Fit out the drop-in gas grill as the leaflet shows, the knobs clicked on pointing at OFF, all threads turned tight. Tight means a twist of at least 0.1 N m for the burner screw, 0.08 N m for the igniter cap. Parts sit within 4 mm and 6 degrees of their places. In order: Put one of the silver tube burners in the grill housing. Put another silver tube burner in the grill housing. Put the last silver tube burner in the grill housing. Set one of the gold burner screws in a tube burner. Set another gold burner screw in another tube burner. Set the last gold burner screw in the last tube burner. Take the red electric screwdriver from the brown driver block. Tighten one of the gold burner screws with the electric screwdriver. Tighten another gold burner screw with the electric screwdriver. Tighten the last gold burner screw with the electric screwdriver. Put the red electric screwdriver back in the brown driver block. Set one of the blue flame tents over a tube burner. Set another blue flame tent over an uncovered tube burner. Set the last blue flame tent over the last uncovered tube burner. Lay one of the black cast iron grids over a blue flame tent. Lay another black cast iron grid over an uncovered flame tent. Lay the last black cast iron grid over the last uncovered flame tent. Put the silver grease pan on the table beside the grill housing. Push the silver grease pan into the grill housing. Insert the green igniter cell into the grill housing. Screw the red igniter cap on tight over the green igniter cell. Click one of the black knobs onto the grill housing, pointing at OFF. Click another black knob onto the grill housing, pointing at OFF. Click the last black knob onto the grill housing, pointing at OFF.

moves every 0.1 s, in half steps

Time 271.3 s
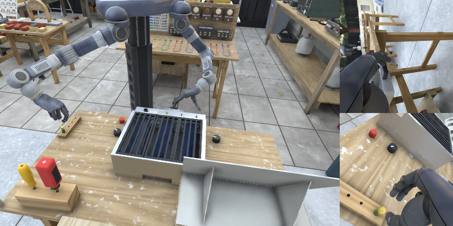C537 R376662446500600500599500489028t515525624i523568626m506568625r490540566l478539560e369613518 L533688508489571430599501485096t515531612i521376612m505375613r487375609l471380589e571644613

L494488438m499501500
L492486438e514482431
L490490437
L490496437
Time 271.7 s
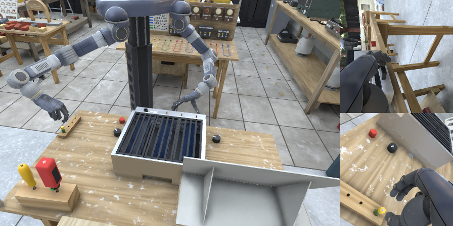C537 R376662446500600500599500489028t515525624i523568626m506568625r490540566l478539560e369613518 L531686494489571431599501485096t515531612i521376612m504375613r487375609l471380589e573641598

L491498440
L494498445
L493498455
L494498467
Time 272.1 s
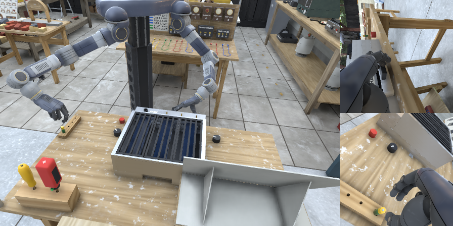C537 R376662446500600500599500489028t515525624i523568626m506568625r490540566l478539560e369613518 L529686481489571431599501485096t515531612i521376612m504375613r487375609l471380589e571638585

L496498482
hold
hold
Lm498501501
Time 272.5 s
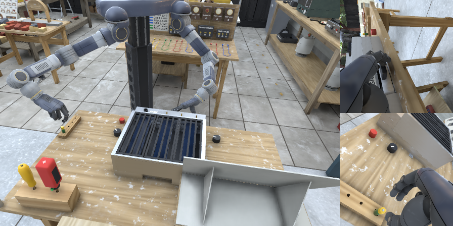C537 R376662446500600500599500489028t515525624i523568626m506568625r490540566l478539560e369613518 L528686479489571430599500485096t515531612i521376612m505375613r487375609l471380589e571638582

hold
hold
L506480531511498499500m498501501e522482510
L509458554522498495500e541464517
L508432541528500495500e541446492
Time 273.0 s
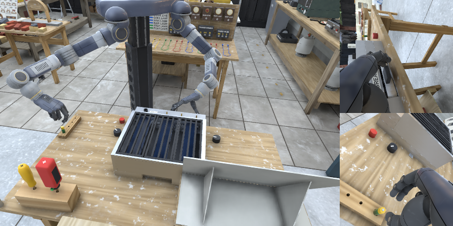C537 R376662446500600500599500489028t515525624i523568626m506568625r490540566l478539560e369613518 L530680486491578438599500486096t515531612i521376612m503376614r488375609l471380589e575634585

L502410515530500496500m501499500e533428461
L500398500530500496500e525418445
L497398495530500497500e514418440
L498398493528500497500e504420439
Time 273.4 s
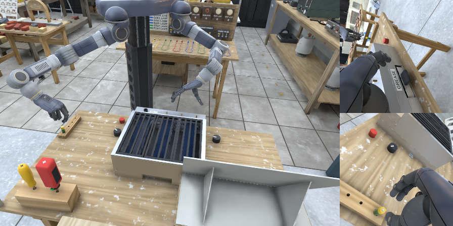C537 R376662446500600500599500489028t515525624i523568626m506568625r490540566l478539560e369613518 L530661486493589455599500486096t515531612i521376612m504375614r488375609l471380589e581617575

L499404496526500496500e498424446
L500440500515500498500e495456465
L499480502504500499500
hold
